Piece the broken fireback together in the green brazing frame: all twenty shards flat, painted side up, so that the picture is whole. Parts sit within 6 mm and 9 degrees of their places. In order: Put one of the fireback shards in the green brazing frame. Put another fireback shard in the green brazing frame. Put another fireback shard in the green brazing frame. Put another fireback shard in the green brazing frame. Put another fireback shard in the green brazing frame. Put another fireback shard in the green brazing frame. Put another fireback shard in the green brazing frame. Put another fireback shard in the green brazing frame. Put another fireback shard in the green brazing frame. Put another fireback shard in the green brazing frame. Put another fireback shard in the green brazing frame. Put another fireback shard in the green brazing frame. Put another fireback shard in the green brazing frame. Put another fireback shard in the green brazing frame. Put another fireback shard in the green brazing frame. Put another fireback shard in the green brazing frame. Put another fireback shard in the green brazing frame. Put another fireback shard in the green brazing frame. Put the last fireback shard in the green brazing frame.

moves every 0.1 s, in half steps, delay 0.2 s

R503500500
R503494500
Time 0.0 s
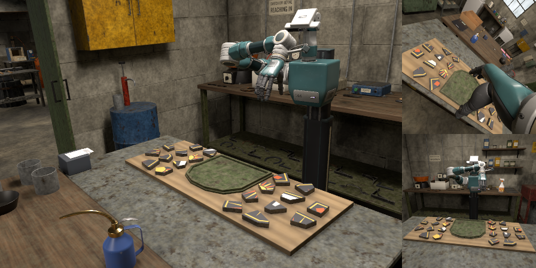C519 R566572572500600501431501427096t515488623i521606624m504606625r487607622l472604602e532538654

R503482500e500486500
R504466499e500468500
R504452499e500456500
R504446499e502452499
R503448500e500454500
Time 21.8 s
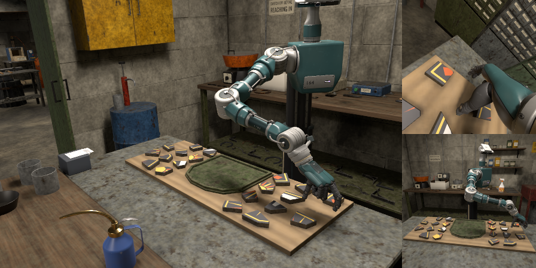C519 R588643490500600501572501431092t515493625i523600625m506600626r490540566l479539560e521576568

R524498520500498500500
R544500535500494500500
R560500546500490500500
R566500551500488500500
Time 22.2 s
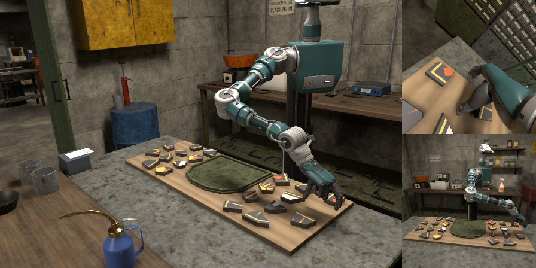C519 R590643492500600501572501431093t515493624i524601625m506600626r490540566l479539560e521576568

R560500546500490500500
R544500535500492500500
R529500524
hold
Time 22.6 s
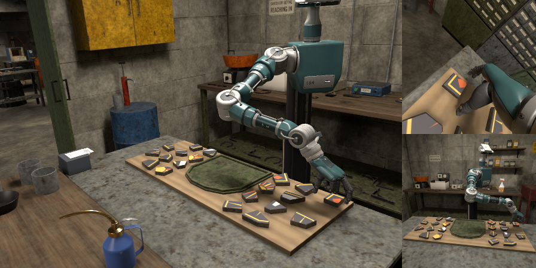C519 R600643499500600501577500436093t515493624i524601625m506601626r490540566l479539560e523578568

hold
R502498503
hold
hold
hold
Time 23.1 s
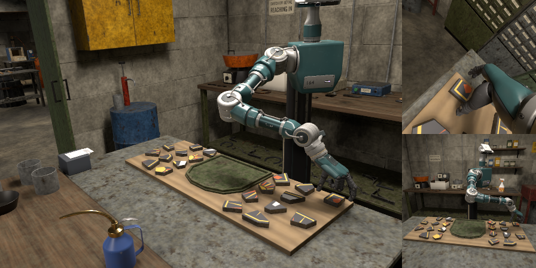C519 R605644503500600501578500438093t515493624i524601625m506601626r490540566l479539560e524579568

hold
R501500504
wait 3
Rt500502500i500497500m500498500
R502502503t500508500i500492500m500492500
R502508503t500511500i500488500m500489500
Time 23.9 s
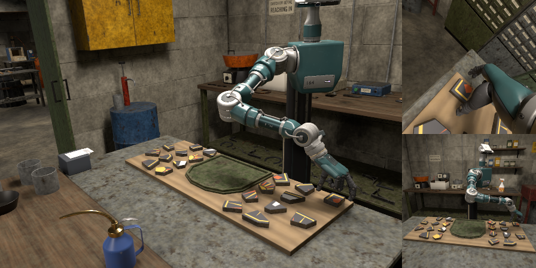C519 R605644504500600501578500438093t515493624i524601625m506601626r490540566l479539560e523579568

R503512505t500511500i500490500m500489500
R504512502t500504500i500498500m500498500r500500499l500500499
R505510504t501516500i500492500m500492499r500500497l500500498
R504510502t500499500i500501500m500499500r500500499l500501500
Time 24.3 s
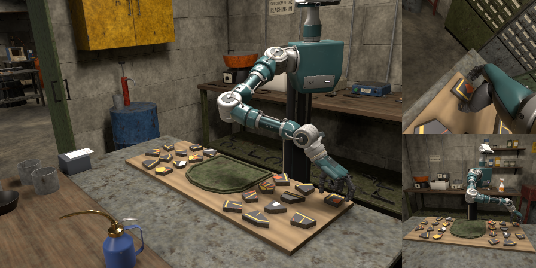C519 R605645504500600501578500438072t515503625i523589626m506590626r490540566l479539560e524580568

R502512503501500502500t500511499i500494500m500493499r500500499l500500499
R502512503t499495499i500502499m501502500r500500502l500500501
R502512503
R502512503i500503500
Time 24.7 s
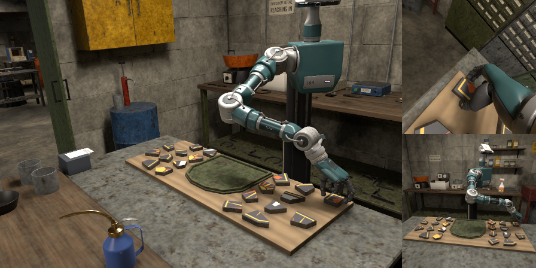C519 R605647504500600501578501438061t515510625i523586626m506586625r490540565l479539559e524581568

R502512503t500497500m500501500
R502512503
R501510502
R501498502
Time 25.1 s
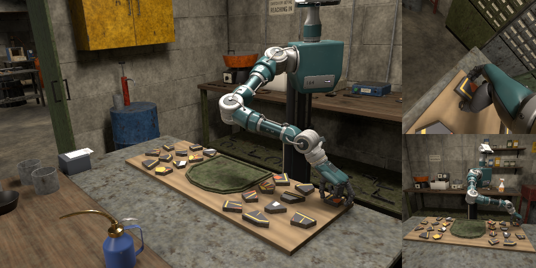C519 R606650504500600501578501438065t515507624i523588625m507587625r490540566l479539560e525582568

hold
hold
hold
hold
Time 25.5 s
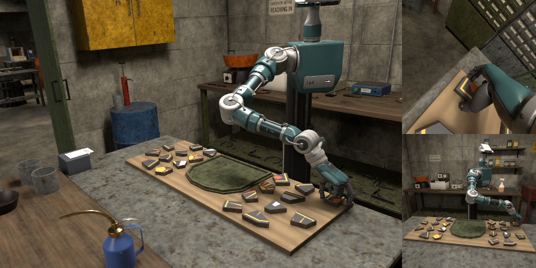C519 R606650504500600501578501438066t515507624i523587625m507587625r490540566l479539560e525582568

hold
R502496503t500504500i500497500m500497500
R501494502t500506500i500495500m500495500
R501492502
R501494502t500505500i500495500m500495500
R502496503t500504500i500495500m500495500
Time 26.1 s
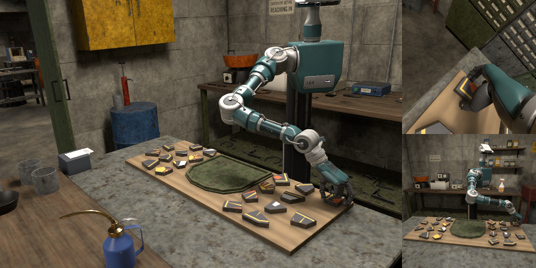C519 R606650504500600501578501438060t515509624i523585625m506585625r490540566l479539560e525582568

Rt500504500i500495500m500495500
Rt500504500i500499500m500495500
Rt500499500m500495500
Rt501506500i500496500m500498500r500500499
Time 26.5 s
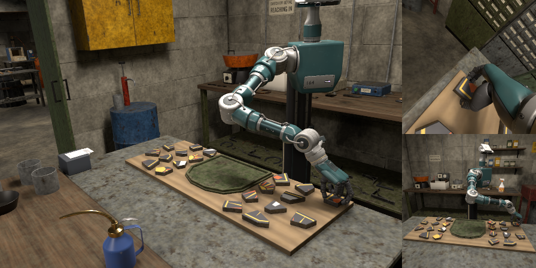C519 R606649504500600501578501438050t515514624i523580626m506579625r490540566l479539560e525582568

Rt502521497i499489499m500492498r500500497l500501498
Rt503535491i499483497m499486495l501500497
Rt503537489i499482496m499483494r500500497l501500497
Rt503537488i499479495m499481494r500500497l501501498
Rr500500497l501500498
Rr500500497l500500498
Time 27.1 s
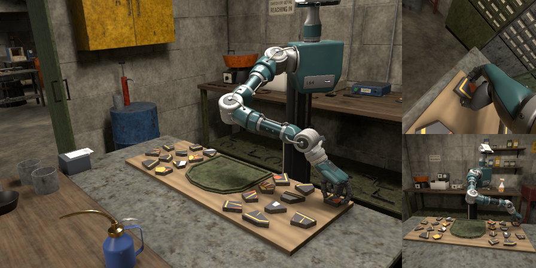C519 R605649504500600501578501438045t515517624i524579625m506577625r490540563l479539557e525582568

R501494502i498480496r500500497l500500498
R501490502
R500472503r500501497l500501498
R497450507
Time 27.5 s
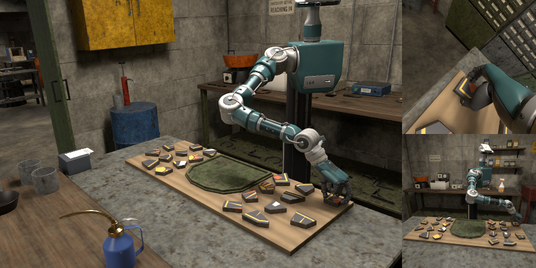C519 R605649504499600502578501438045t515517624i524578625m506576625r491540559l479540554e525582568

R483440524
R457444550t503537488r499501499l500501498
R433460572
R424478583
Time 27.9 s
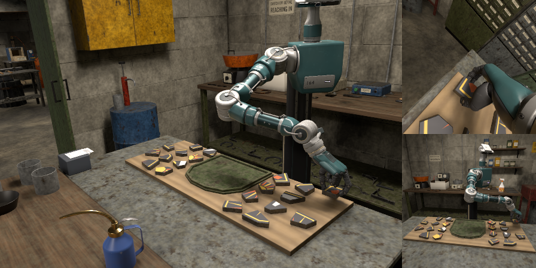C519 R603641507499600501578501438045t515517624i524578625m506576625r491541557l479541552e522578569

R424492586r500502499
R425498585
R424498583
R425500585
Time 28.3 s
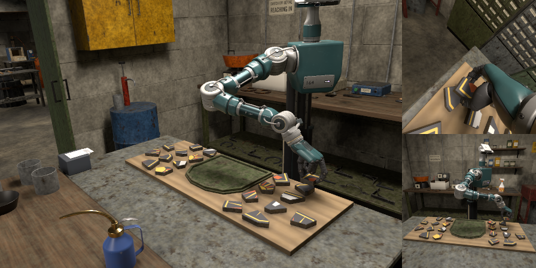C519 R590637521500600501578501438045t515517624i524578625m506576625r490542556l478542551e508571584

R424498586
R424498586
R424498586500500500500
R424500586
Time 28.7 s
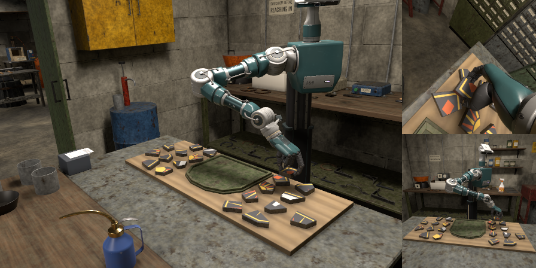C519 R574637538500600501578501438045t515517624i524578625m506576625r490543556l478542551e497560602

R424500586
R424500586
R425498585e507428571
R425498585500498500500e510436576
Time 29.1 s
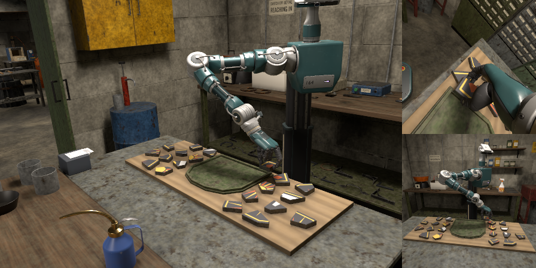C519 R557637557501600501578500437045t515517624i524578625m506576625r490543556l478542551e493545619

R424498586500498500500e515456587
R422498587
R424498586
R425496585
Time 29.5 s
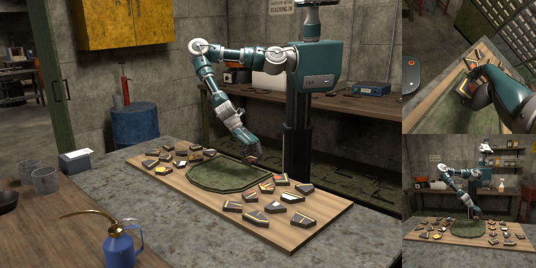C519 R541637573501600501578500437045t515517624i524578625m506576625r490543556l478542551e495531634

R425498585
R425502585
R429510580
R437518570503500500500
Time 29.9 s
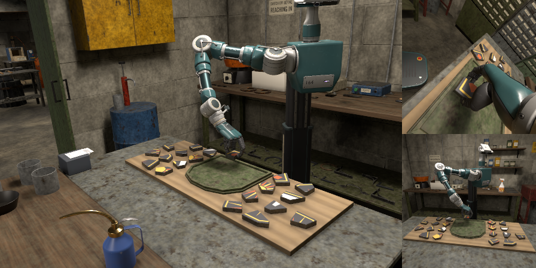C519 R526637590501600500578499437045t514517624i524578625m506576625r490543556l478542551e501529655

R454524550
R474526529
R491518511
R500508503
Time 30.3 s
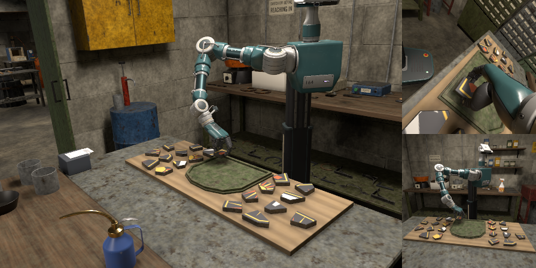C519 R514641603502600501578499437045t514517624i524578625m506576625r490543556l478542551e506531666

hold
hold
hold
hold
hold
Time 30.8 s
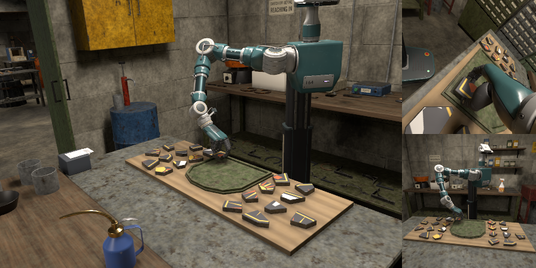C519 R514643604501600501578500437045t514517624i524578625m506576625r490543556l478542551e506533666

R504496495
hold
R502498496
hold
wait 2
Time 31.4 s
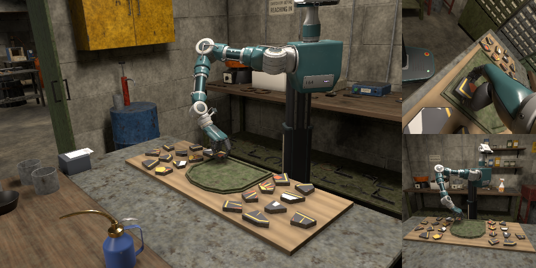C519 R514643603501600501578500437045t514517624i524578625m506576625r490543556l478542551e505533665

R502498499500502500500
R503500498500504500500
R502504499
R503506500
R501506502
R502506503
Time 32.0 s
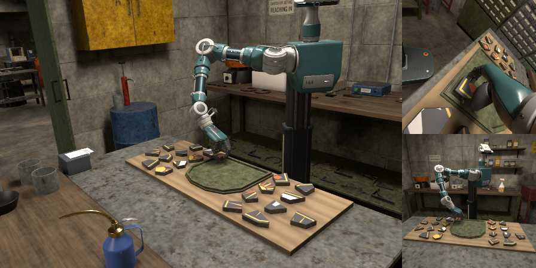C519 R514644603502600501577500436045t514517624i524578625m506576625r490543556l478542551e505534665

hold
hold
hold
R503500500t503529492i499485497m500486496
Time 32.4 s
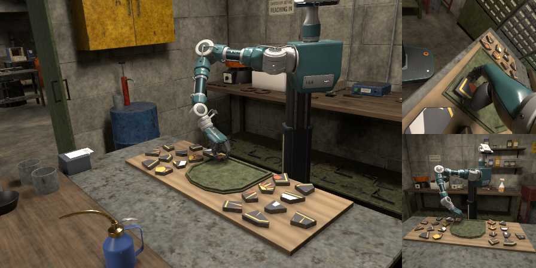C519 R514646604502600501577499436045t514517624i524578625m506576625r490543556l478542551e505535665

R503498500t501510499i499495500m500495499
Rt500499500i500501500m500501500
Rt500499500i500501500
Rt500499500i500502500m500502500
Rt500499500i500503500m500502500
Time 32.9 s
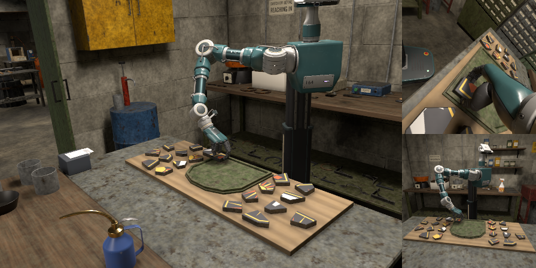C519 R514646604501600501577500436048t515516625i523579626m506577625r490543556l478542551e505535665

Rt500494500i500506500m500505500r500499501l500499501
Rt500489499i500510500m500511500r500499502
Rt500486500i500514500m500515500r500498506l500499504
Rt500485500i500517500m500517500r500499504l500499504
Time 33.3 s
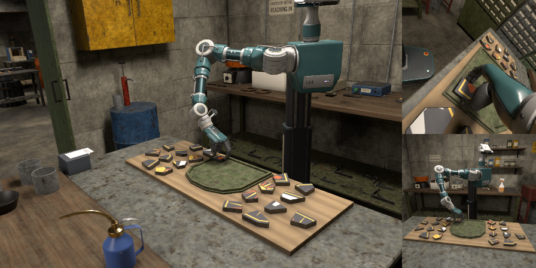C519 R514645604502600501577499436053t515513625i523582625m506580625r490543556l478541551e505535666

Rt501489500i500509500l501499506
Ri500504500m500505500r500498503
Ri500499500m500501500r500498504l501499504
R502494499l500500502
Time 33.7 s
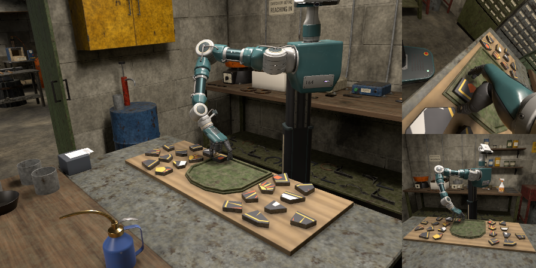C519 R514645604502600501577499436089t515496624i524601626m506599625r490541561l478540556e505535666

R501484502r500500502
R488466518500504500500r500501501
R475452540500508500500r500501501
R455458568500512500500e541474551
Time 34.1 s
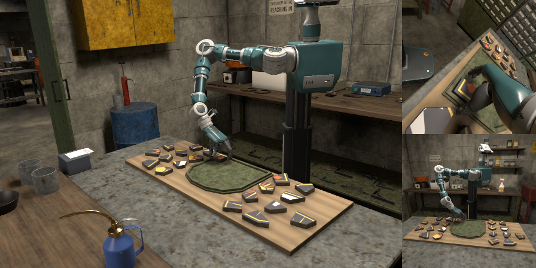C519 R514645604502600501577499436091t515494624i524600626m506600625r490539565l479539559e506534666

R444476587500516500500
R435492595500518500500
R434498596500518500500
R434502596500518500500
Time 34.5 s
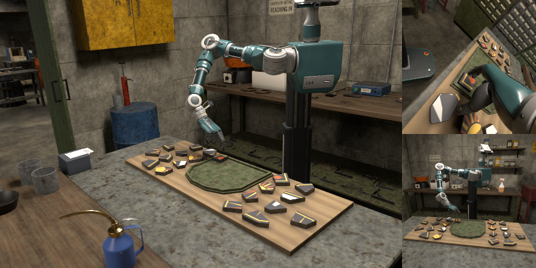C519 R506637616502600501572499430091t515494624i524600626m506600625r490540566l478539559e514529676

R436506592500518500500e516524523
R444514584500516500500
R453522568501514502500
R470526544501510502500
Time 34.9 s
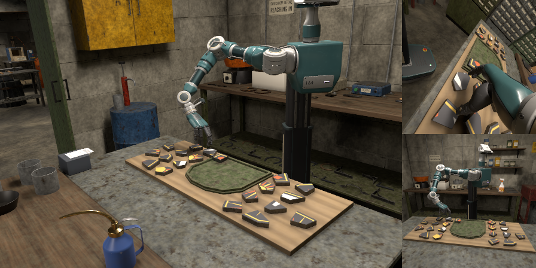C519 R492637635502600499562498422091t515494624i524600626m506600625r490540566l478539559e520533684

R486524522503508500500
R496514505
hold
hold
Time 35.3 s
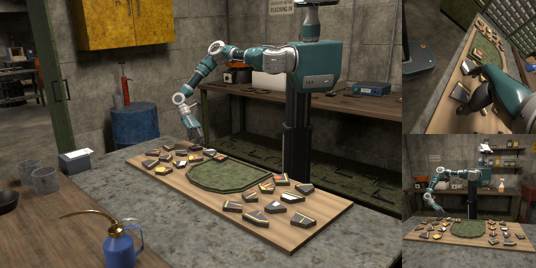C519 R485642645502600499556498417091t515494624i524600626m506600625r490540566l478539559e521538686

hold
R502510496t500506500i500495500m500494500
R502522496500500503500t500512500i500490500m500489500
R502530496t500512500i500490500m500488500
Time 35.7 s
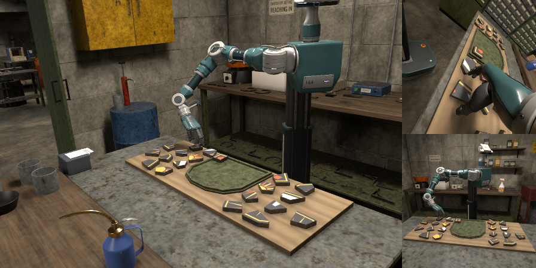C519 R485643646502600500555499417091t515494624i524600626m506600625r490540566l478539559e521539686

R503528498t499512500i500490500m500488500
R503518498t499512500i500490500m500488500
Rt500512500i500490500m500488500
Rt500511500i500490500m500488500
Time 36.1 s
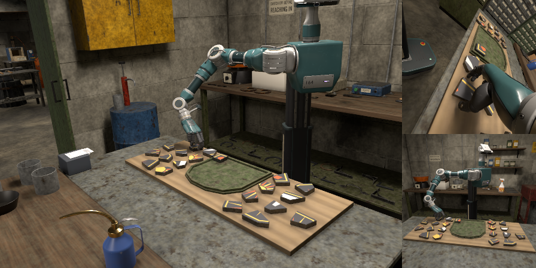C519 R485649645501600500555499417062t515508624i523587626m506585625r490540566l478539559e521543686

Rt500497500i500489500m500488500
Rt500498500i500494500m500499500
Rt501514498i500495499m500495498r500500499l501500499
Rt503532493i499493498m500492496r500500497l501500497
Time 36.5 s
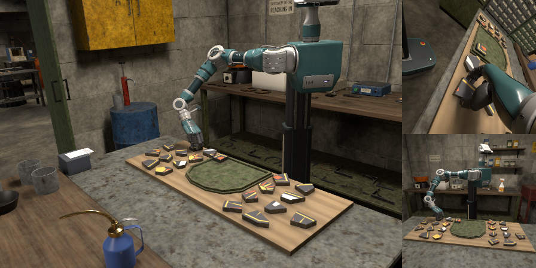C519 R485649645501600500555499417047t515512625i524576626m506573626r490540566l478539559e520544685

Rt504541488i499487496m499485494
Rt503537489i498484496m499483494r500500497
Rt503537489i498480496m499479493r500500497l500500498
Rl500500498
